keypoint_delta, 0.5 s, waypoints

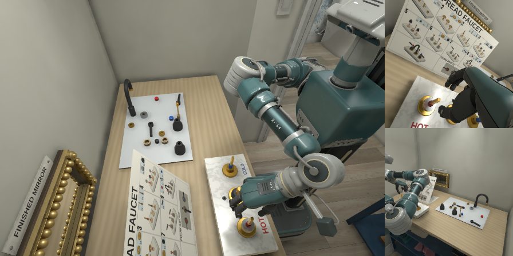R 145 552 192, -2 100 -2, -100 -2 4, 43, tips 15 18 124, 23 75 126, 6 76 125, -10 40 66, -22 39 59. Base. Camera 717, -2 74 68, 100 2 0

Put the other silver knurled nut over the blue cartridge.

R387510651500500482499501523t500500500i500500500m500500500r500500500l500500500
